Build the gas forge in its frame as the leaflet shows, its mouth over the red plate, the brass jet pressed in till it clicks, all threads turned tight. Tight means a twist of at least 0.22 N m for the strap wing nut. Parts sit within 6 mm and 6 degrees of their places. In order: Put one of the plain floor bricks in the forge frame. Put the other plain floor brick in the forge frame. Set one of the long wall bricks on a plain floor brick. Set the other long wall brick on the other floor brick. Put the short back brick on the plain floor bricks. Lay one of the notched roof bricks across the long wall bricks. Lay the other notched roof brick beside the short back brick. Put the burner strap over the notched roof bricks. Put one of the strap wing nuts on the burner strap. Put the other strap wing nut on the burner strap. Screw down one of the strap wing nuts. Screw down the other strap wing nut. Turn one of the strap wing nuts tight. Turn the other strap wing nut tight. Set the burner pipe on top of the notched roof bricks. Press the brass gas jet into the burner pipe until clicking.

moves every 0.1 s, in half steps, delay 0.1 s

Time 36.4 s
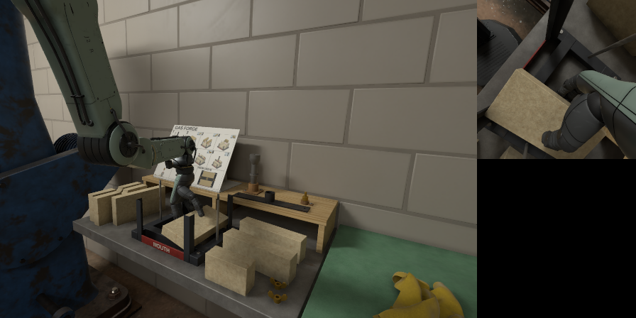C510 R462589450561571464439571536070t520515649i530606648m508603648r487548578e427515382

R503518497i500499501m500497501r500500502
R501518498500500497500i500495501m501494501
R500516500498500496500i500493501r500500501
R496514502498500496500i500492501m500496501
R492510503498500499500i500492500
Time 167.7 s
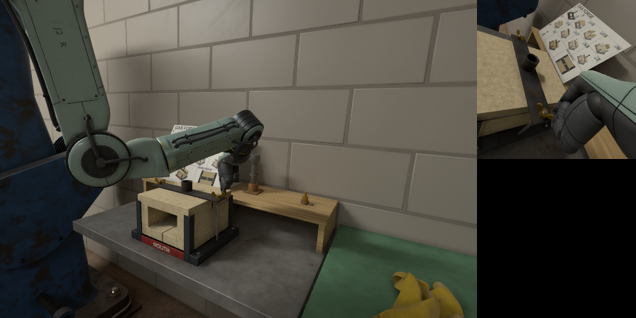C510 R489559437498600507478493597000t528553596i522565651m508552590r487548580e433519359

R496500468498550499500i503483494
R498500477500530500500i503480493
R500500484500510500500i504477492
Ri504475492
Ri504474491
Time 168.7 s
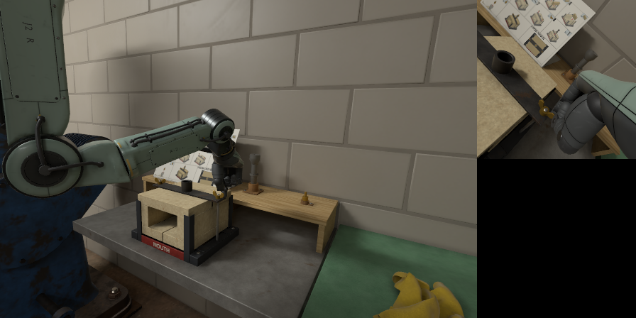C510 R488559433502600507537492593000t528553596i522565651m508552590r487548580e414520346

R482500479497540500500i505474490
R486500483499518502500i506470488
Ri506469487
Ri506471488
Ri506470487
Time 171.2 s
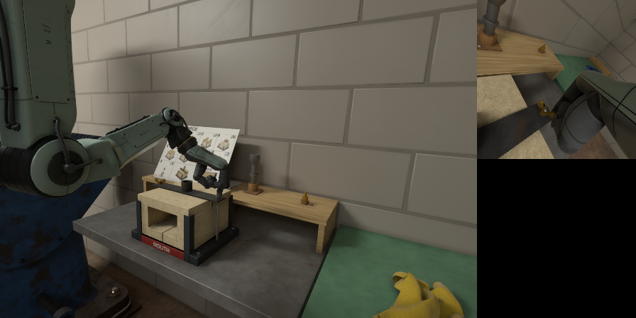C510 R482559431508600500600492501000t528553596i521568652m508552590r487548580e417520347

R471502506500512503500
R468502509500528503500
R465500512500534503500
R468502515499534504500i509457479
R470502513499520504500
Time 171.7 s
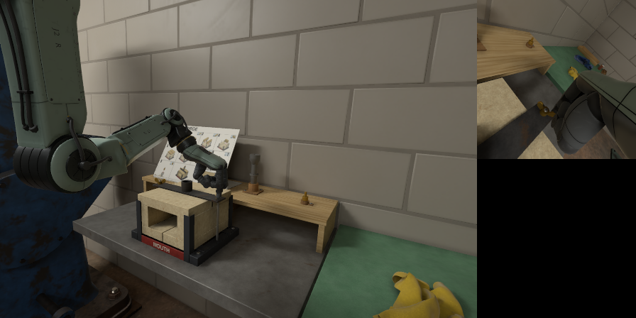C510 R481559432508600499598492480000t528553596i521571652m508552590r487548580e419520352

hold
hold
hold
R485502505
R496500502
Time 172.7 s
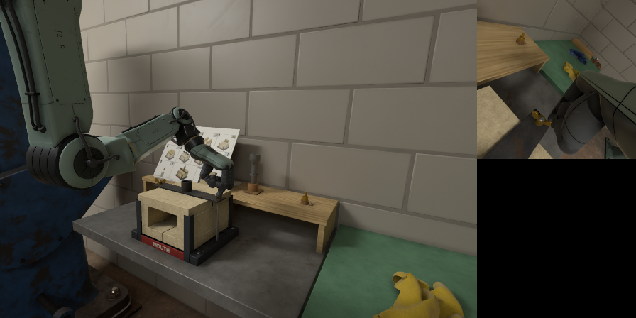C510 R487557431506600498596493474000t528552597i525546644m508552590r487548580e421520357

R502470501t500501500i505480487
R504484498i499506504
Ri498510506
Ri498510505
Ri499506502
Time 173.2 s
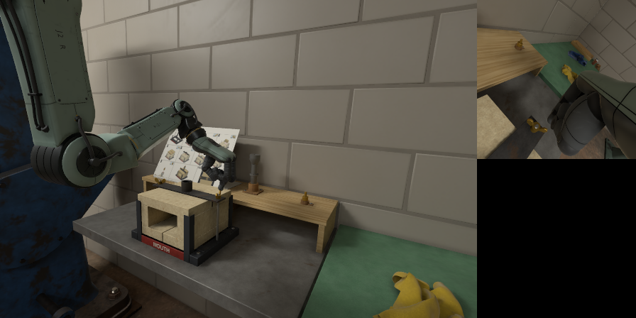C510 R487553431506600498596493474000t527551597i524553647m508552590r487548580e422520358

R499498502i499503501
Rt500503506i499512504m500500505
Rt497492534i498527506m499502524
R500500500t494463551i503554504m499526549
Rt493440542i506556499m500564552
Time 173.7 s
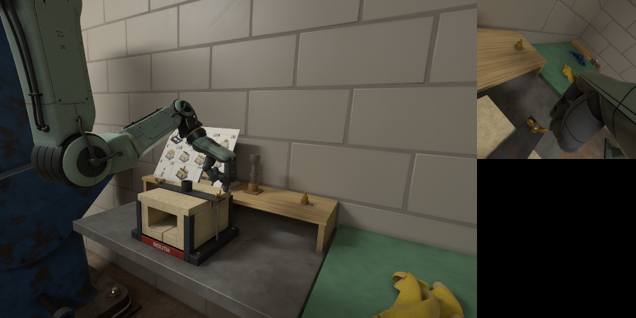C510 R487553431506600498596493474006t525544630i522583654m507556617r487548580e422520359

Rt495447518i506536497m501562533
Rt498468501i506520496m502542510
Rt499487497m501520500
hold
hold
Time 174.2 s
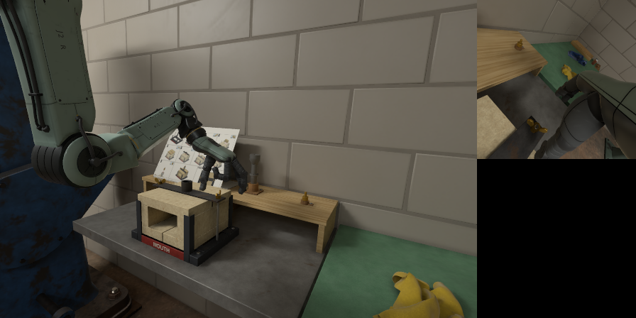C510 R487552431506600498596493474115t519488648i531623650m508624650r487548580e422520359

Rt500499500
hold
hold
hold
Ri500502499
Rt517510503i500508497m500503500r500500501
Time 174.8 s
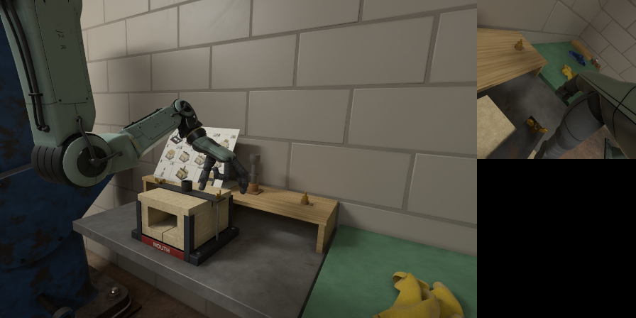C510 R487552431506600498596493474115t519487648i531623650m508625650r487548580e422520359

Rt554542497i502525488m500518497r500497516
Rt571577478i503538478m499532493r496526554
Rt550601453i503538472m498543483r492586558
Rt503596444i502523480m498534480r491623517
Rt478563462i501511489m498523481r495598482
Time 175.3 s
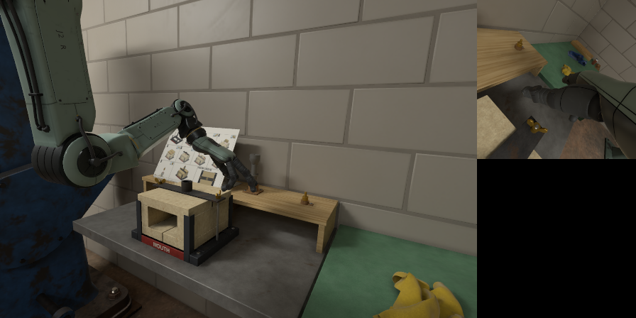C510 R487553431506600498596493474056t595593608i534664625m506671634r479627644e422520359

Rt480528483
Rt489505500i497493506m499498502r500510492
Rt495486511i489460526m499455525r501478516
Rt487469516i488421530m500397512r504422524
Rt475454510i493412516m502386469r508386487
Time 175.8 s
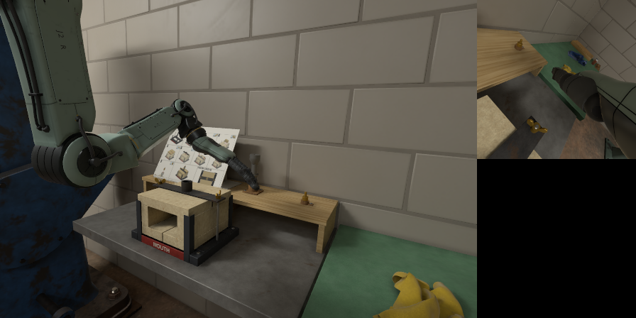C510 R487553431506600498596493474001t568607603i524626649m504630650r479641639e422520359

Rt461447495i500434501m503423445r508407445
R500500500t469461490i501469495
Rt483479494i500492498
Rt489493496i500502501m501498492r500499492
R500500500500498500500t488494496i498509502m500500494r500500495
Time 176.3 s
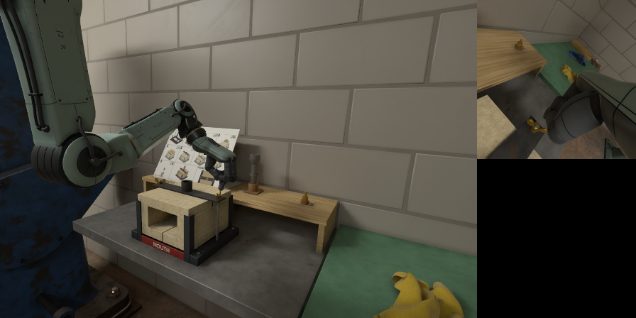C510 R487553431506600498596493474000t540561602i524550646m508552594r487548584e422520359

R491496508500492500500t488492497m500500496
R477492517500484500500t489494495i498510501
R458486533500470500500t496496498i499503500
R439482545500456503500t499498499i499505501
R424486556500446503500t499498499i499501501
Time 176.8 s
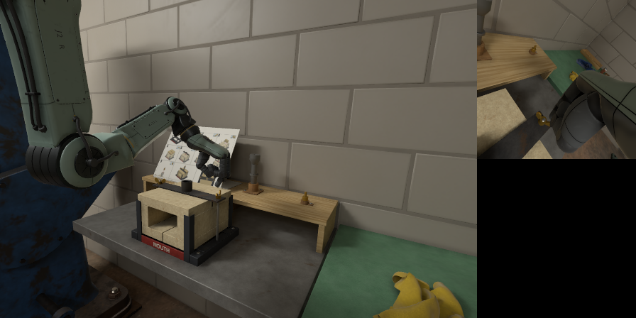C510 R479550437506600499600494496000t528552598i523560648m508553590r487548580e420520356

R419492562500440503500t499500499i499505502
R418498564500438503500i500497500
R416498565503438503500
R415500564503438503500t500501499i501495500
R416500562502438501500i500499501
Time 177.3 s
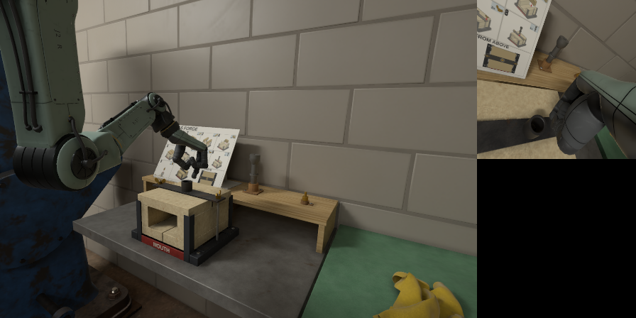C510 R456549455505600502586495551000t528552597i523559649m508553590r487548580e419520353

R416504565502438501500i500498500
R416506565503438503500i500499500
R420510561504442501500
R429514554504448501500
R446514540503460503500
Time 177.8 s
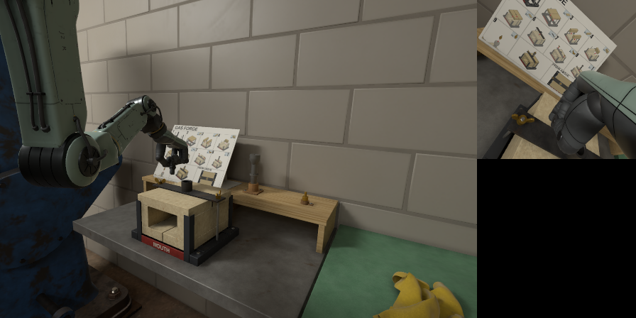C510 R436551470504600504550494586000t528553596i523558649m508553590r487548580e419520356

R466510526503474503500
R484506512502486501500
R496502505
R500500500502500501500
hold
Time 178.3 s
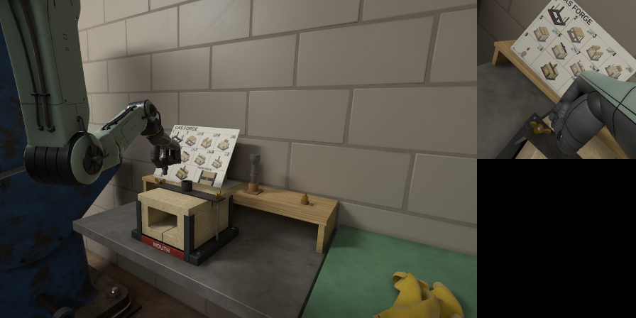C510 R429552475502600506535494594000t528553596i523557649m508553590r487548580e419520359

hold
R500510500
R500524500
R503528497
R505526491
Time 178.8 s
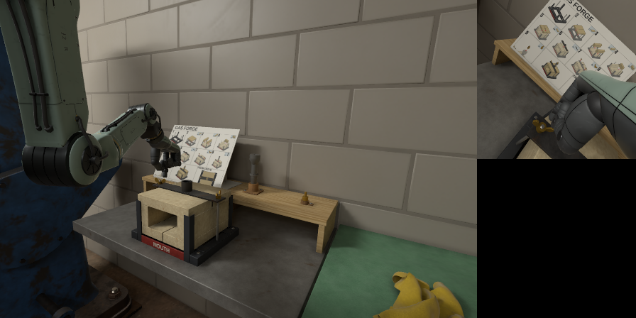C510 R429557475502600506535494594000t528553596i523557649m508553590r487548580e419520357

R503516479503504500500
R495506464500510500500
R490500457500512500500
R490502454500512500500
R495504461497508500500i501489497
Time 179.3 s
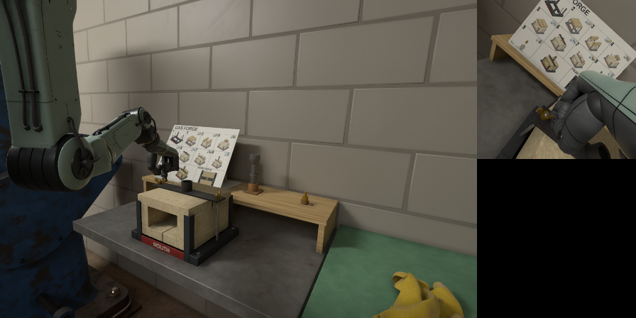C510 R428558469503600508541492591000t528553596i522571652m508553590r487548580e418520351

Ri502482495
Ri502477494
Ri503475494
Ri503473493
R503508476496498499500i504471492
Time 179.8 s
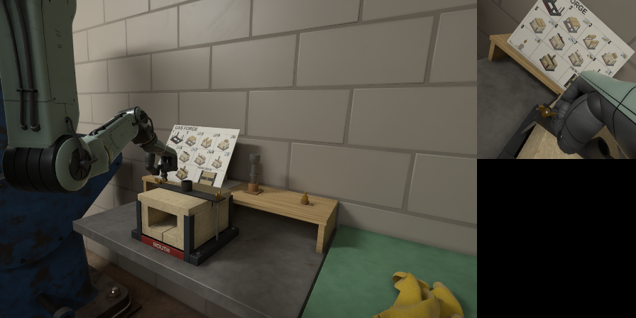C510 R428558468502600508543492590000t528553596i522576653m508553590r487548580e418520349

R503508476497496500500i504468490
R501508474497494500500i504467489
R500508476496494499500i502466489
R498508477496496499500i502463487
Ri507461486
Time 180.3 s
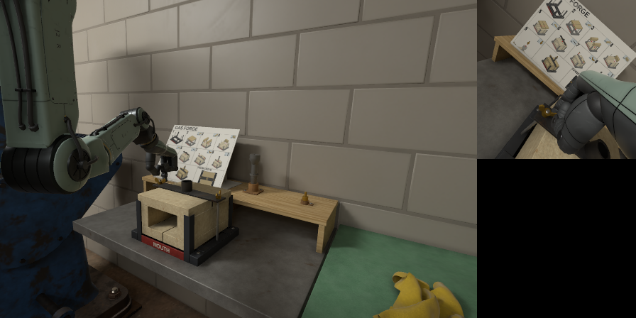C510 R428558468503600508538491592000t528553596i520575653m508553590r487548580e418520348

Ri508461486
Ri508460485
R501506472i509458483
R504506480
R508506488
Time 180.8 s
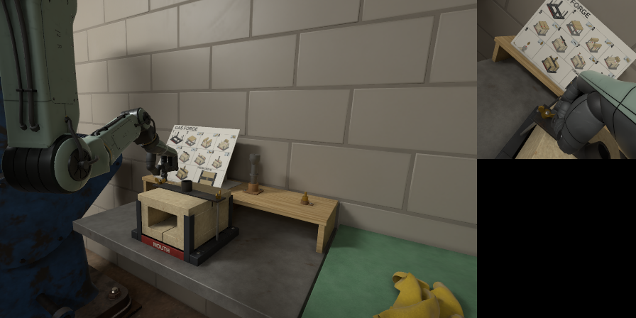C510 R428558469503600509538491592000t528553596i521571652m508553590r487548580e418520348

R511504499i509461483
R513502509i509463483
R511490512i508467484
R508476512
R504466511i507475486
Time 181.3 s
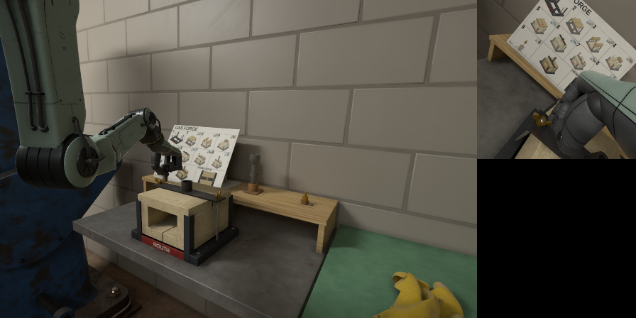C510 R431557474503600507538493592000t527551597i525549646m508553590r487548580e419520356

R500470506i505481489
R499482504t500502499i500501500
Ri498508503
Rt500502499
Rt500502499i499506503
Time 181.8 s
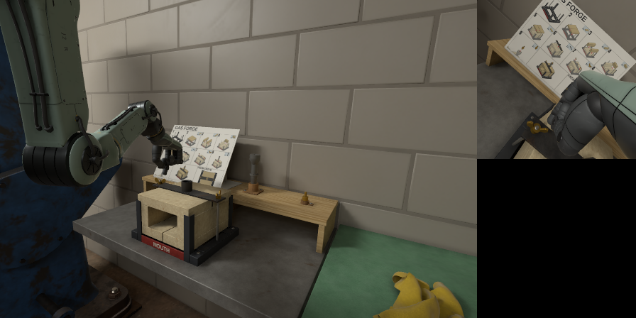C510 R431553475503600507538493592000t527551597i525549645m508553590r487548580e419520358

Ri499503502
Rt500501507i499510503m500500503
Rt498493532i497530506m499504523
Rt495466551i503552505m499530550
Rt493444543i506556501m500558553
